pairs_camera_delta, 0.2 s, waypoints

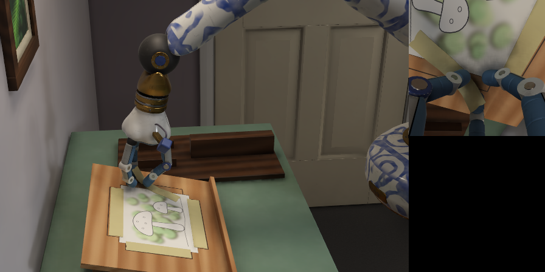R -127 81 1213, -19 90 40, -98 -21 1, 20, tips 0 -17 146, 13 8 146, -18 11 146. Camera 1472, -1 -90 -43

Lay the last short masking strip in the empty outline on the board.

position x=-3 y=-1 z=+0 rotation rx=-1.8 ry=+6.2 rz=+0.7 grip=-3 thumb thumb_x=+0 thumb_y=+2 thumb_z=+1 index index_x=+0 index_y=+0 index_z=+1 middle middle_x=+3 middle_y=-2 middle_z=+1
